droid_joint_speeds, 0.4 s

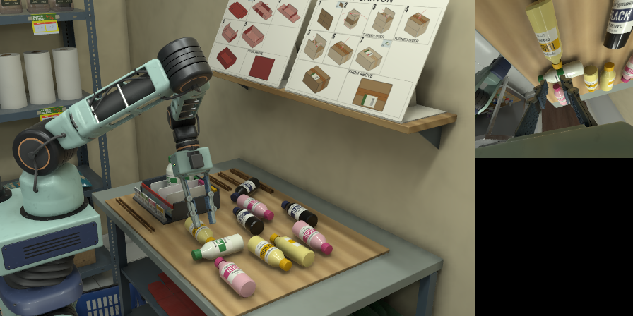R joints 44 58 69 126 -79 84 -9, 389 -57 106, -6 -48 -88, 99 -13 0, 32. Torso joints 436. Base. Camera -231 -1136 726, 53 78 -34, 83 -56 -1

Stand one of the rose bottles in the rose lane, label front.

[-0.37, 0.15, -0.65, 0.05, -0.43, 0.41, 0.25, 0.77, -0.003, 0.000, 0.000, 0.000]
